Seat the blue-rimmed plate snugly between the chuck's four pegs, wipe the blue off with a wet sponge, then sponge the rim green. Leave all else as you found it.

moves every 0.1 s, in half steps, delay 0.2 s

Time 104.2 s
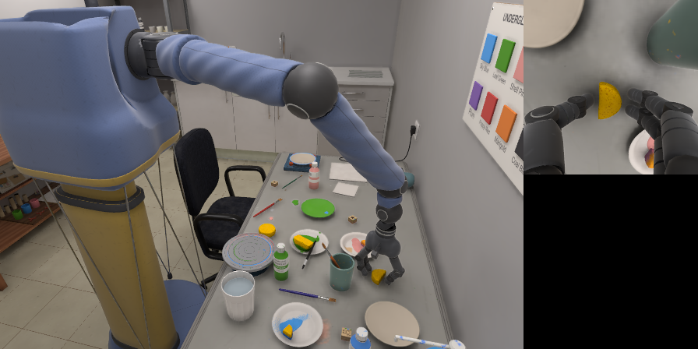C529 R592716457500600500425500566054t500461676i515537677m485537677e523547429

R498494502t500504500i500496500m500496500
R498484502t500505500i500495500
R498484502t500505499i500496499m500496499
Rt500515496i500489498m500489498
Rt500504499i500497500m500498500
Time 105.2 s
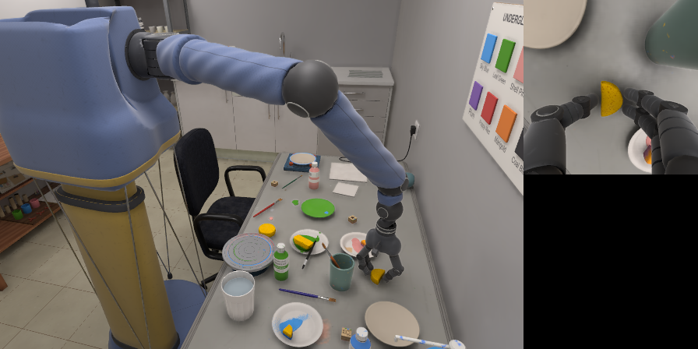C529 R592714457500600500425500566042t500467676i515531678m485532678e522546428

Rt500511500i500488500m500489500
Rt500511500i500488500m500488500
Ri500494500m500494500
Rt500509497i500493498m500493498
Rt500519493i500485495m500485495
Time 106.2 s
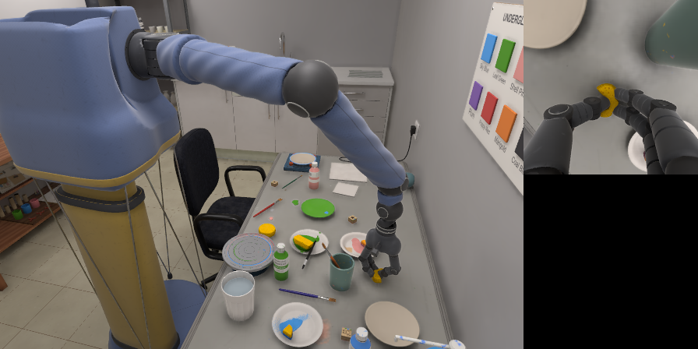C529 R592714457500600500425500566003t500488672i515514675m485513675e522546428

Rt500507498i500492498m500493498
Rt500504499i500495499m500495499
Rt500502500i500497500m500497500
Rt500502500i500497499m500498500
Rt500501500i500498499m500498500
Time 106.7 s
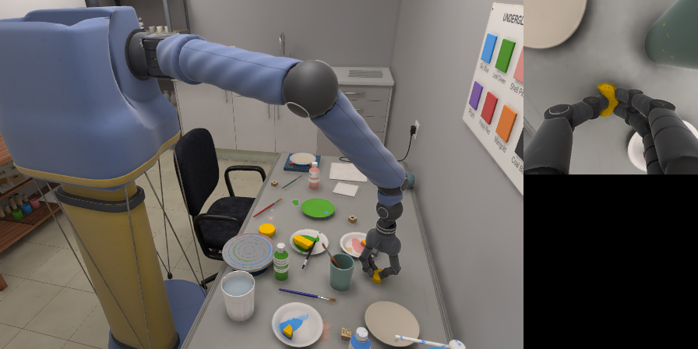C529 R592714457500600500425500566007t500485675i515515677m485515677e522546428

Rt500501500m500498500
Rt500501500i500498500m500499500
Ri500498500e516498517
Rt500502499e524490524
Rt500502499m500499499e527488528
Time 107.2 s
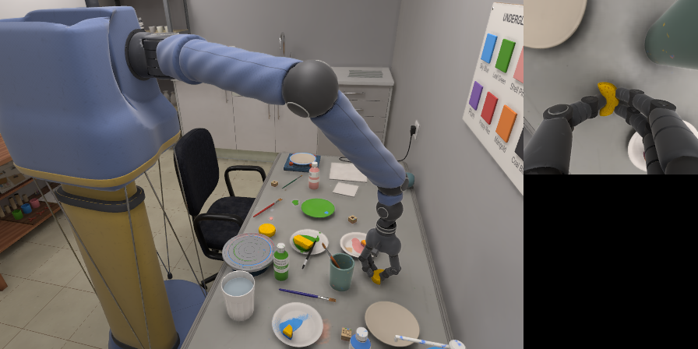C529 R592713457500600500425500566013t500481677i515517678m485517678e522545428

Ri500498499e529484532
R498498500e531484531
Re527488528
Rm500498500e525490528
Rt500502500e525492530
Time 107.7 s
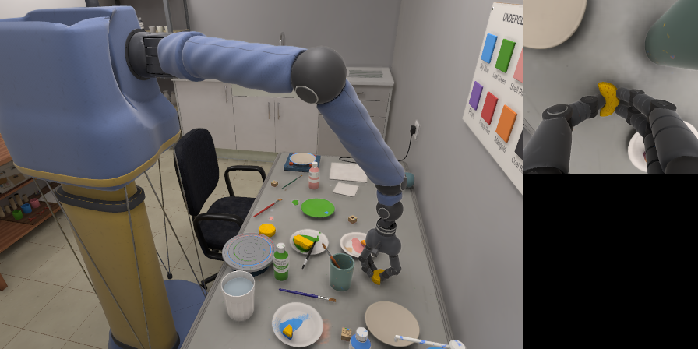C529 R592714457500600500425500566015t500480677i515518678m485518678e527540433

Re525490530
Re527492534
Rt500503499e525490532
Re525496532
Re523496530
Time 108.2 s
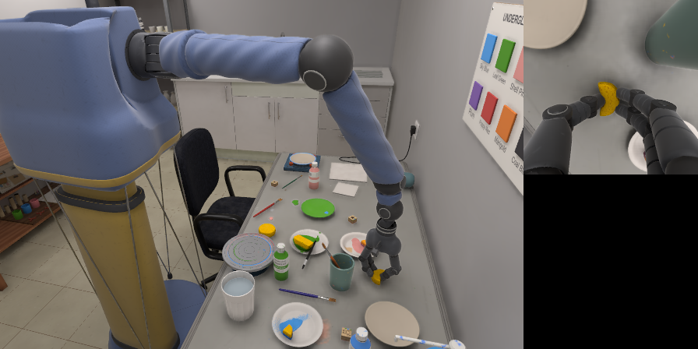C529 R592714457500600500425500566016t500479678i515518678m485518679e531535438

Re525496534
R498496500e523496532
Re523498532
Re523500532
Re523498534
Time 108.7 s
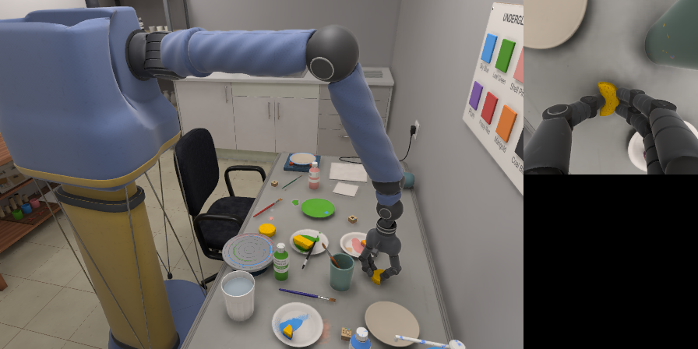C529 R592713457500600500425500566016t500479677i515518678m485518679e535531444

Re521502530
Re521504530
Re521502532
Re519502530
Re519504530
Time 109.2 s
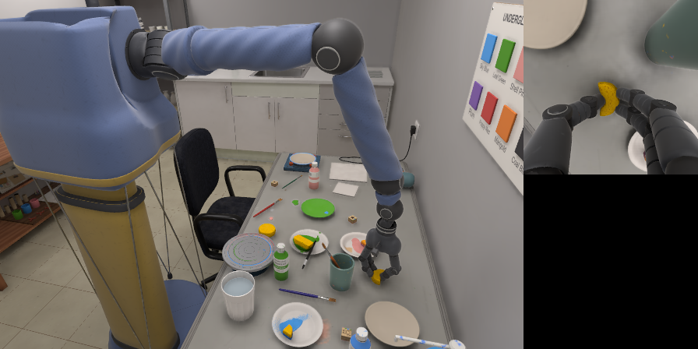C529 R592713457500600500425500566016t500479677i515518678m485518679e539528450

Re519504530
Re519506530
hold
Re517506529
hold
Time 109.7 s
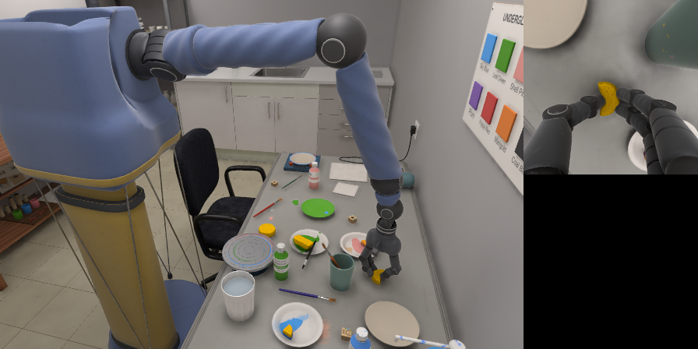C529 R592714457500600500425500566016t500479677i515518678m485518679e542526456

Re517508529
Re517506531
R498498500
Re514512525
hold
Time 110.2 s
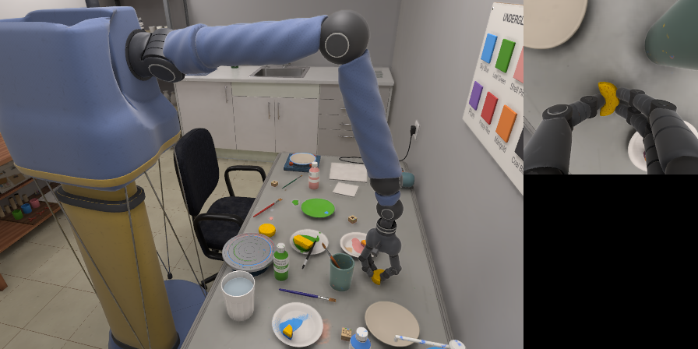C529 R592714457500600500425500566016t500479677i515518678m485518679e545524461

Re514512525
Re514510527
R498496498
Re512512521
hold
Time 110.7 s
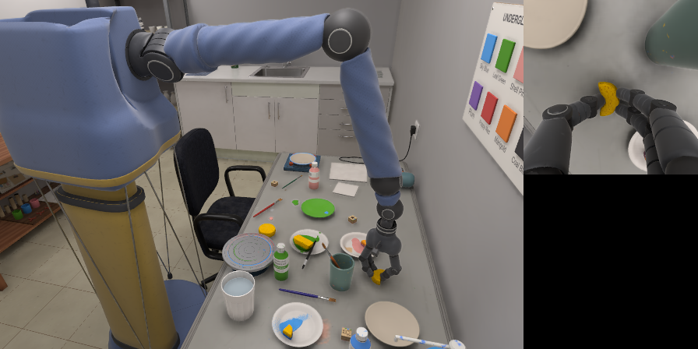C529 R592714457500600500425500566016t500479677i515518678m485518679e547524465

Re514514527
hold
Re510514519
hold
Re512516521
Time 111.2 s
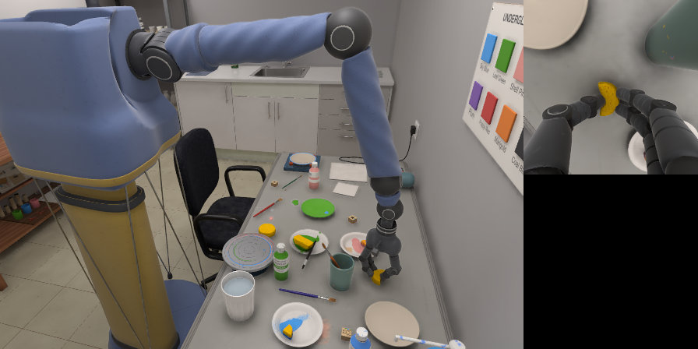C529 R592714457500600500425500566016t500479677i515518678m485518679e549523469

hold
R498498500e510516517
Re510516519
hold
Re507516513
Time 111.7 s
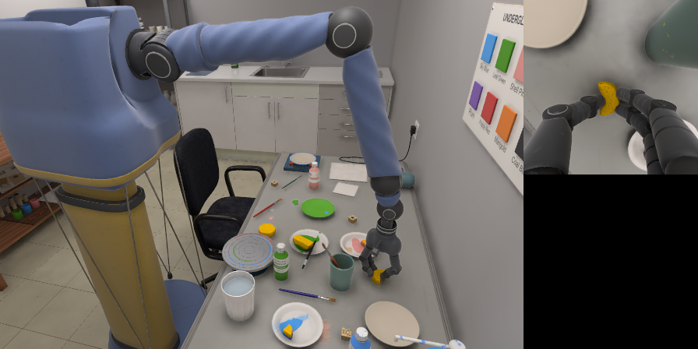C529 R592714457500600500425500566016t500479677i515518678m485518679e550523473

hold
Re510518517
hold
Re507516515
hold
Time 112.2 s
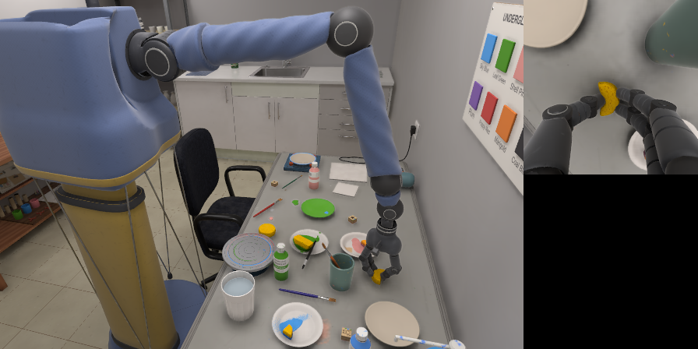C529 R592714457500600500425500566016t500479677i515518678m485518679e552523477

Re507516515
hold
Re507520511
hold
Re505516510
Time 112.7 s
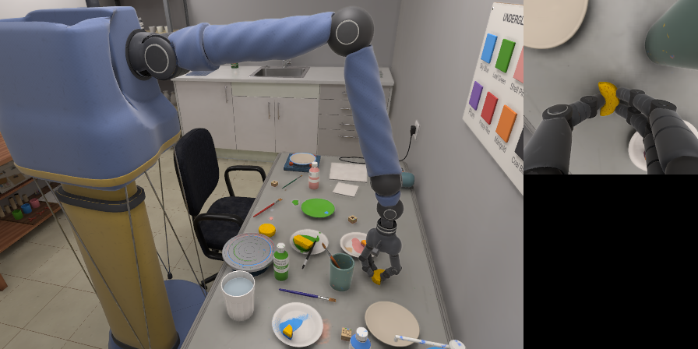C529 R592714457500600500425500566016t500479677i515518678m485518679e553523480

hold
Re507520513
hold
Re505516510
hold
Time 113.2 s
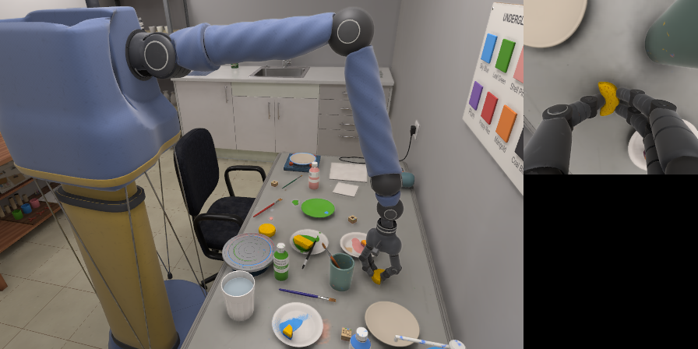C529 R592714457500600500425500566016t500479677i515518678m485518679e554524484

Re505518510
hold
Re505518510
R500496502
Re505518510
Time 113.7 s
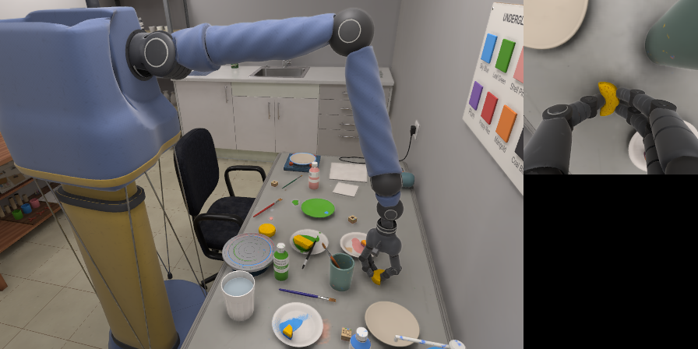C529 R592714457500600500425500566016t500479677i515518678m485518679e555524487

hold
Re505520508
R498498502
Re505520510
R498496500
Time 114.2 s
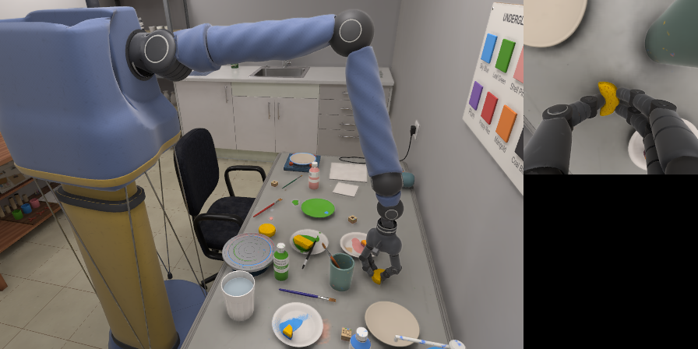C529 R592714457500600500425500566016t500479677i515518678m485518679e557525491

R498484498
R498470502
R498454500
R496444498
R496422498e501460534
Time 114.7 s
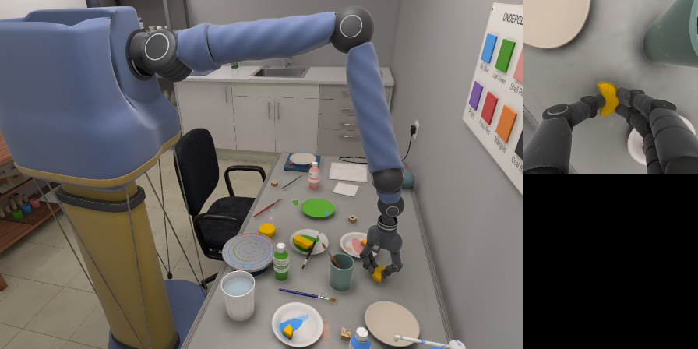C529 R592710458500600500425500566016t500479677i515518678m485518679e557524495

R490404499500502500500
R471402495
R445412489500502500500
R422428481
R410444478502502502500
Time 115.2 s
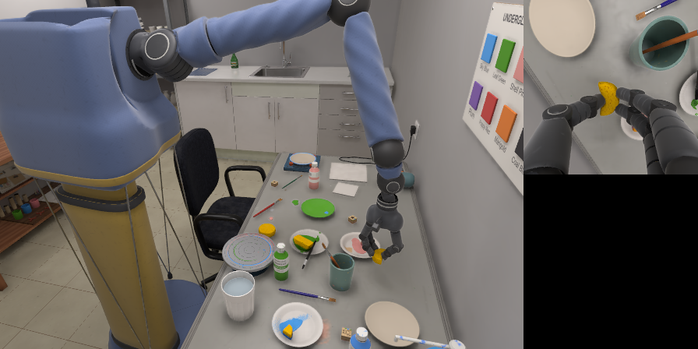C529 R588688457501600500426501567016t500479677i515518678m485518679e556507506

R405454476502502502500
R403456475500502502500e497486512
R402458477500502502500e499492512
R402456479
R400456477500502500500
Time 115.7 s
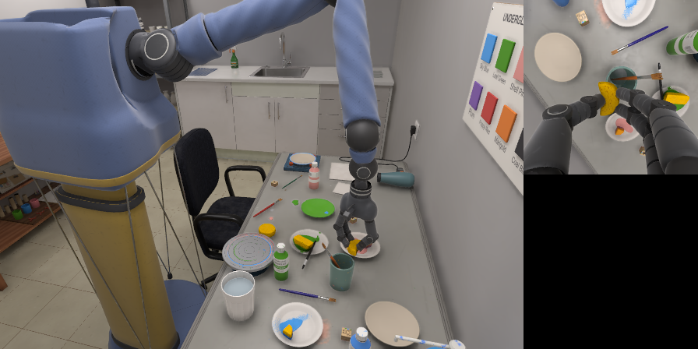C529 R564674450500600500427501568016t500479677i515518678m485518679e554496513

R402458477
R402458477502502502500
R402458477
R402460477e503512492
R400464477500502500500e505520488
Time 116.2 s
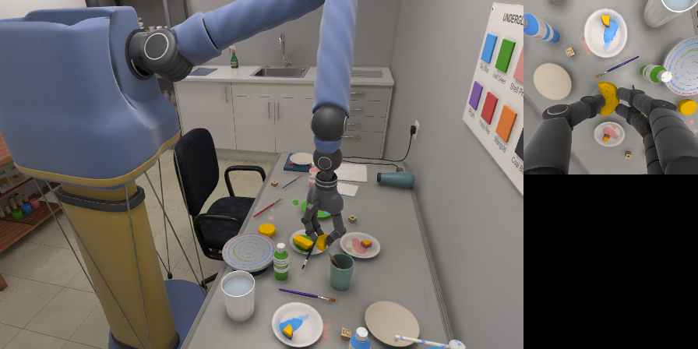C529 R538662444501600500428501570016t500479677i515518678m485518679e553492514

R397476475e508528473
R395490475500502502500e508540459
R393510476e509558445
R397526475502502500500e512572437
R402538477
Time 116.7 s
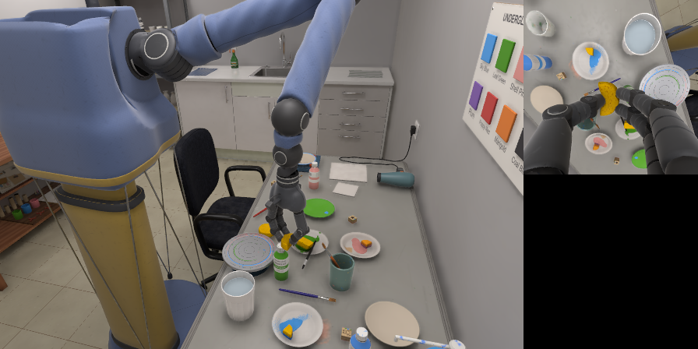C529 R511656437500600499429501571016t500479677i515518678m485518679e554497509

R403544477500502500500
R406548478
R408548478500502500500
R422550483
R445548489
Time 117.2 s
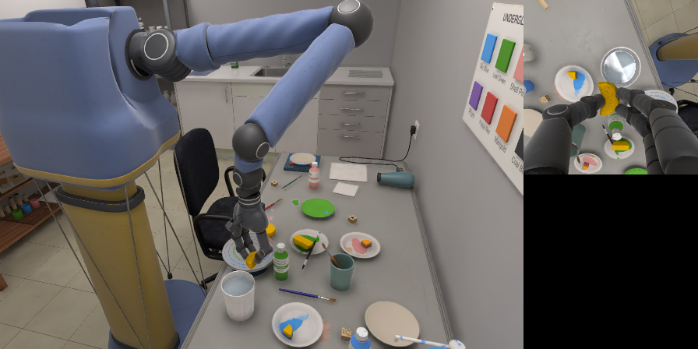C529 R485668431500600500430500572016t500479677i515518678m485518679e556520490

R467532495
R486510499
hold
hold
hold
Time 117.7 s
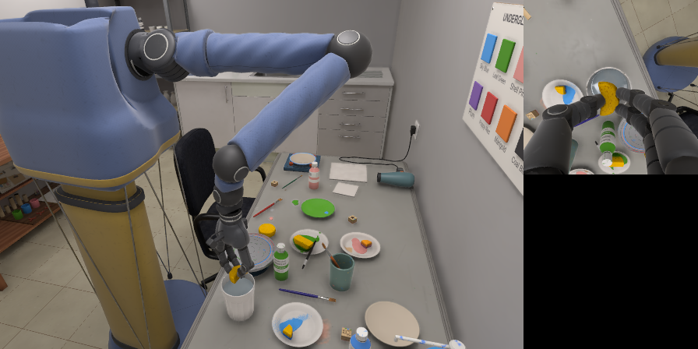C529 R475677428500600500431500572016t500479677i515518678m485518679e553537478

hold
hold
hold
R500498500
hold
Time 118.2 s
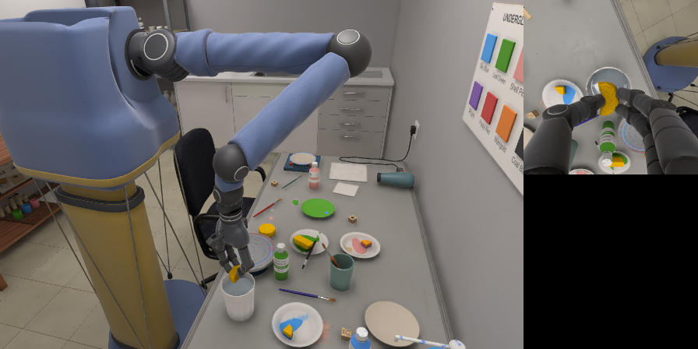C529 R475677428500600500431500572016t500479677i515518678m485518679e553537478

R498498500
hold
hold
R499514494
R501532486
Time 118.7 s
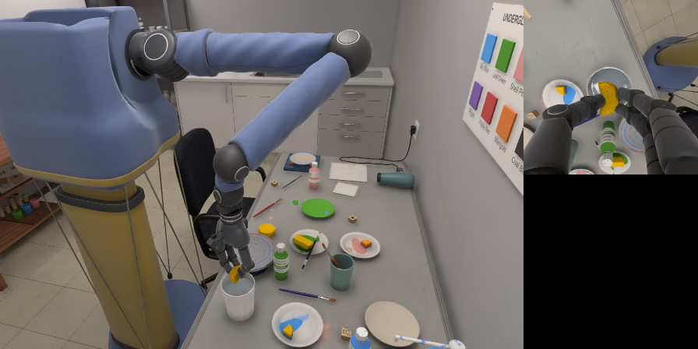C529 R475677428500600500431500572016t500479677i515518678m485518679e554537478

R501538488
R498534496
R498534500
R498530502
R498526502
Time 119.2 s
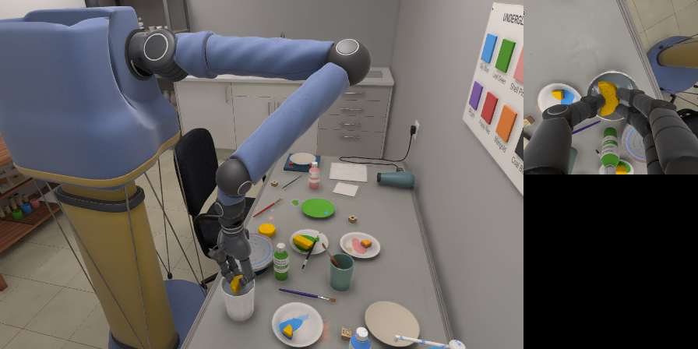C529 R475686426500600500431500572016t500479677i515518678m485518679e553542475

R498518500
R498508500
R498502502
hold
hold
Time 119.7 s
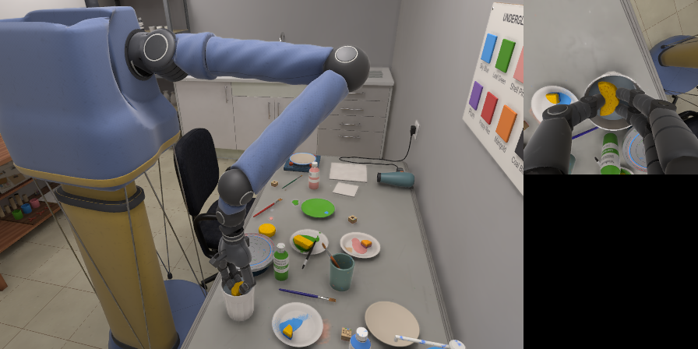C529 R475691426500600500431500572016t500479677i515518678m485518679e552545474

hold
hold
hold
hold
hold
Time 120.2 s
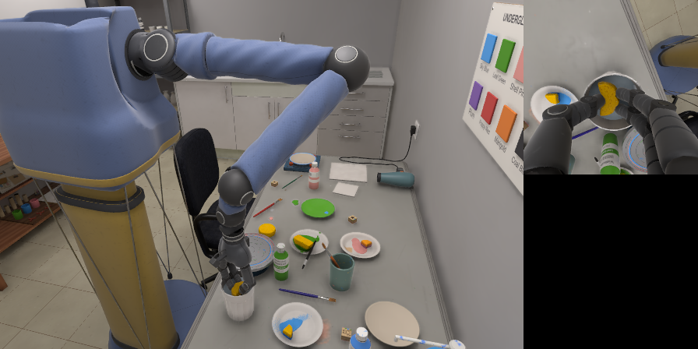C529 R475691426500600500431500572016t500479677i515518678m485518679e552545474

hold
hold
hold
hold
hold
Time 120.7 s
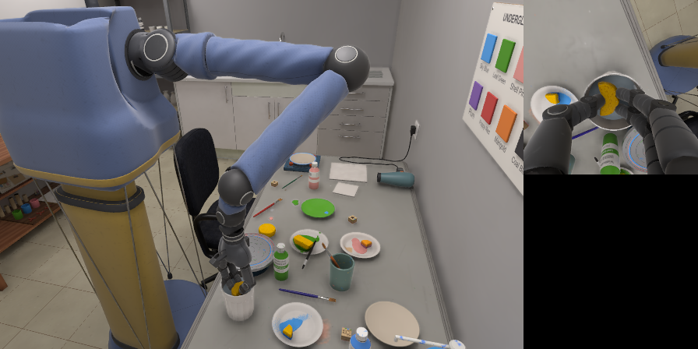C529 R475691426500600500431500572016t500479677i515518678m485518679e552545474

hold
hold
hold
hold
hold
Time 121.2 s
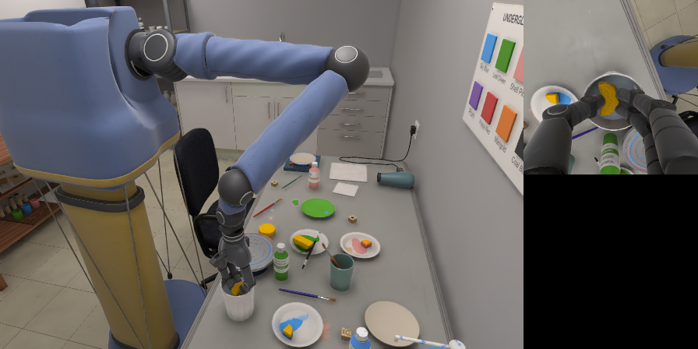C529 R475691426500600500431500572016t500479677i515518678m485518679e552545474

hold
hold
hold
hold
Re502494502
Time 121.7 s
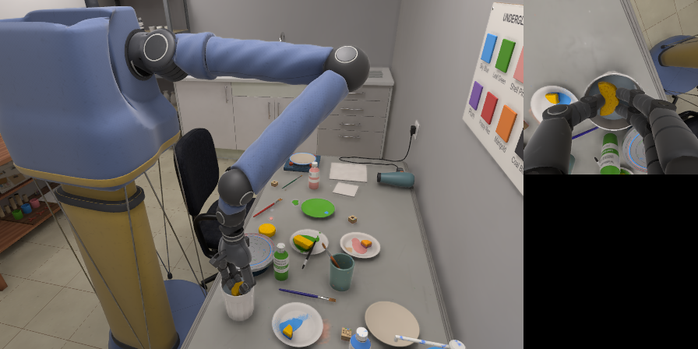C529 R475691426500600500431500572016t500479677i515518678m485518679e552545474

hold
hold
hold
R498466502
R498434502
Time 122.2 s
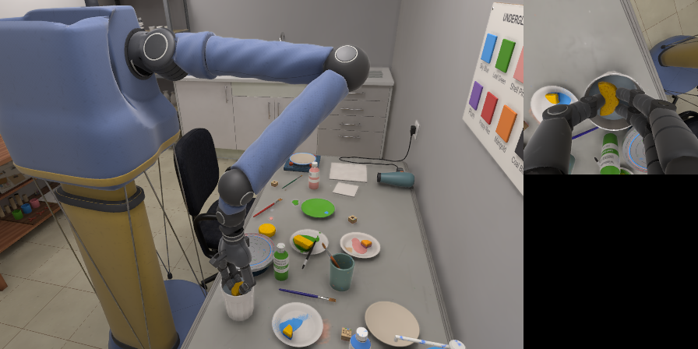C529 R475691426500600500431500572016t500479677i515518678m485518679e552545474

R498422504
R501430516
R514450549e504408526
R527474580e470322479
R536484613
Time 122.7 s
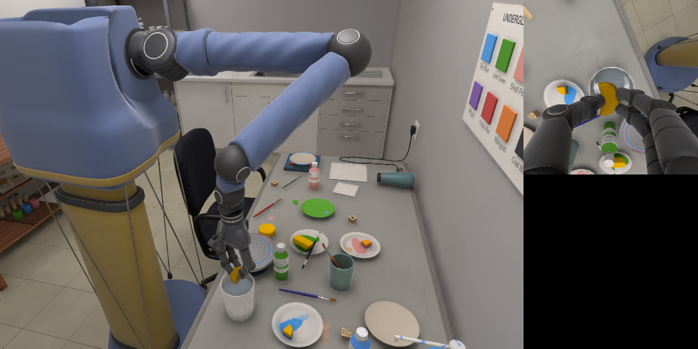C529 R476676428500600500431500572016t500479677i515518678m485518679e554536478

R545484643500500500500
R550488672
R553488688
R556486694500500502500
R555486682500498502500
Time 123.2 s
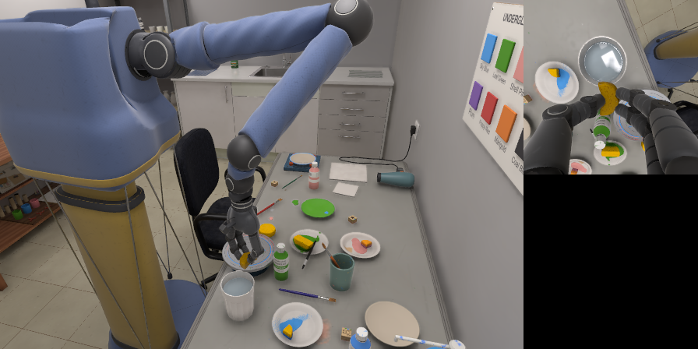C529 R482676445500600500430500571016t500479677i515518678m485518679e552517481

R547490640e473418508
R538500607500498502500
R537502601
R535500603500498500500
R534498607
